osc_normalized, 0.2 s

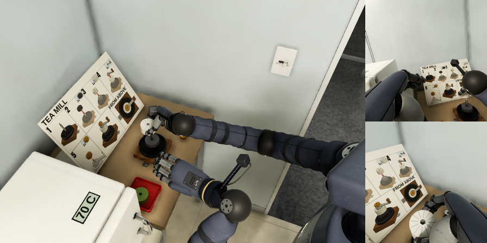R 725 -175 175, 54 29 -79, 48 -88 0, 49, tips 15 15 124, 24 79 125, 7 78 125, -10 43 56, -22 42 51. L 480 -7 333, 52 -42 -74, -85 -26 -45, 96, tips 15 12 123, 21 -106 124, 4 -106 125, -13 -107 122, -28 -104 102. Camera 211 401 1109, 35 -54 -77, -84 -54 0

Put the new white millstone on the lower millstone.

[-0.007, -0.047, -0.015, 0.000, 0.000, 0.000, 0.29, 0.000, 0.000, 0.000, 0.000, 0.000, 0.000, 0.000, 0.000, 0.000, 0.000, 0.000, 0.000, 0.000, 0.000, 0.000, 0.000, 0.000, 0.000, 0.000, 0.000, 0.000, -1.00, 0.000, 0.000, 0.000, 0.000, 0.000, 0.000, 0.000, 0.000, 0.000, 0.000, 0.000, 0.000, 0.000, 0.000, 0.000]
